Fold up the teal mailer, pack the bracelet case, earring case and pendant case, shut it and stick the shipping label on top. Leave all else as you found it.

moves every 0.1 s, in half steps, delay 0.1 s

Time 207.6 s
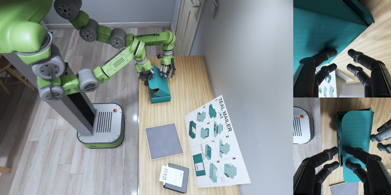C559 R502710412521598503597479513013t518486647i518514647m482514647r482486646e424672376 L538724424506589454574527561022t519519647i518481646m482481646r482519646e457672458

hold
Li500498501
R496498499501500502500
R478492497498500513500 L496504499i500497502
R460486495496498527500e515474507 L494504500
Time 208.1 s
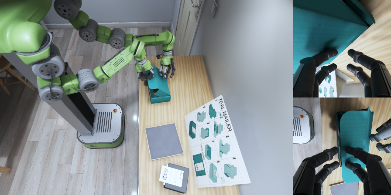C559 R502710412520598503597480513013t518486647i518515647m482514647r482486646e424672376 L537724424507588454574527561020t519519647i518483646m482481646r482519646e456673458

R458492495496498533500e523466507 Le498502501
R465506495496500533500 Li500497501
R471522495495500529500
R475532496497500522500
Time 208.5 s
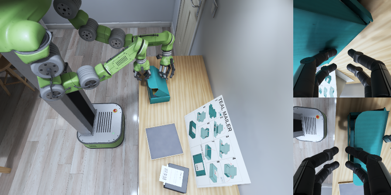C559 R495708411503600501599497514013t518486647i518515647m482514647r482486646e427666377 L537724424506588454574527562022t519519647i518481647m482481646r482519646e455673458

R484540497498500513500
R496544499 L496502499
R504552501 L493504498i500498500
R509558501 L491508499
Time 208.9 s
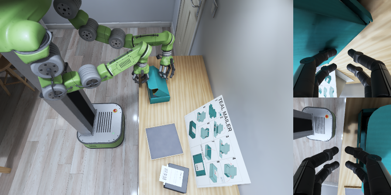C559 R491717410489599499598511514012t518486647i518514646m482514647r482486646e429666378 L537725424507588454574527562022t519519647i518481647m482481646r482519646e455673458

R515554501 L491508499
R520544502 L492508501
R520538502i500503501 L494508500
R515534501m500502500 L494508500
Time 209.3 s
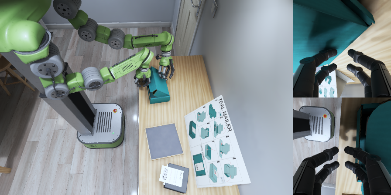C559 R494728410489599499598511514011t518486647i518513646m482513646r482486646e431671378 L536725423507588454574527562021t519519647i518482646m482481646r482519646e454674458

R509526501 L492508501i500497501
R504520501i500503500 L494508500
L494508500
Ri500503500m500502501
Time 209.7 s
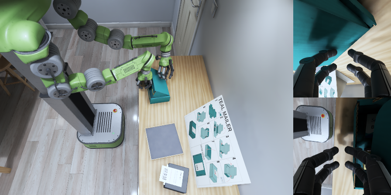C559 R496733411490599499599510514012t518486647i518514647m482514646r482486646e433674379 L535726423507588454574526562021t519519647i518482646m482481646r482519646e454675458

Li500496502
R500500500i500504501m500502501
L494508502500500500500
R490506497501498502500m500501500 L487512500i500495503
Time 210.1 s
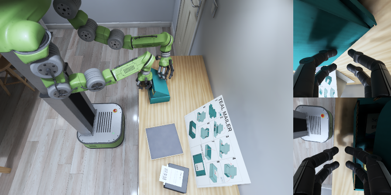C559 R496734411490600499599510514012t518486647i518514646m482515647r482486646e433674379 L535726423507588454574527562021t519519647i518482646m482481646r482519646e454675458

R482510496 L479516501500498500500
R482512496e490512497 L479520501
R489508498m500500499e496510499 L484520501i500493503
R491506499e498506501 L485522501502500499500i500492503
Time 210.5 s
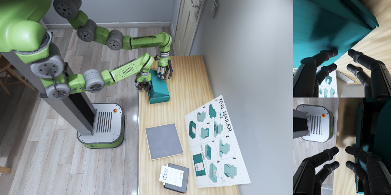C559 R494736410490599499598510515013t518486647i518515647m482516647r482486646e430676378 L533727423508588453573527562019t519519647i518484646m482481646r482519646e451677459

R494502500500500500500e498502501 L485522501502498495500i500491503
R492504501e497504499 L485524501503498490500
R492502501i500502500 L485524501503498490500i500490504
R496500499m500501501 L487522500502498493500
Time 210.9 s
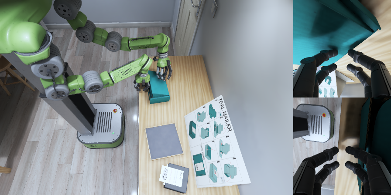C559 R492738410489599499598511515013t518486647i518515647m482514646r482486646e429677377 L533728423512588454574523564020t519519647i518483646m482481646r482519646e448680459

Li500490504
Li500489504
L492518501i500488504
R500494500t500497500i500506500m500504500r500497500
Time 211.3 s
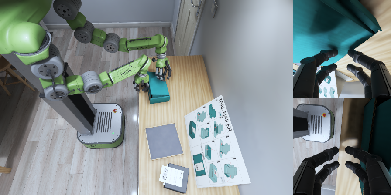C559 R491739410490599499598510515012t518486647i518514646m482514647r482486646e428678377 L532728423516588454574521565020t519519647i518483646m482481646r482519646e446682459

R488492496t500493500i500511500m500509500r500493500 L487520500502500495500i500487504
R475484483i500513500m500510500r500494500 L484520501504498488500
R470464455499500498500i500512500m500507500 L481518500506496479500
R470450432500500494500i500502500m500501500 L480516498506494475500
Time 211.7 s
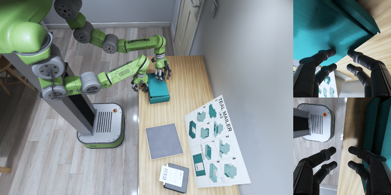C559 R488737407490599499598510515028t518480647i518523646m482522647r482480646e425678376 L532730424521587456574515566024t518518646i518478648m482481646r482519646e443684459

R482452434502502480500i500497500m500498500 L482516498506492475500
R496464451502504470500 L484518497507492477500t501502501i500493502
R508476468502504463500i500497500 L487516498505494477500i500495501
R514484478502504461500i500498500 L489516499504494480500i500496501
